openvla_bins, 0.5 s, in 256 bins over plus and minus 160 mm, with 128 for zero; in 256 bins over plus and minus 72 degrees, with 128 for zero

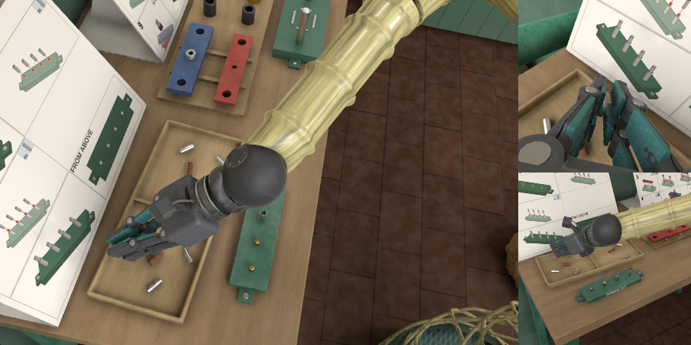R -197 108 729, -83 45 34, -25 -83 50, 9. Camera 755, 9 -50 -86

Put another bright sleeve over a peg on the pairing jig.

167 125 118 123 170 109 0
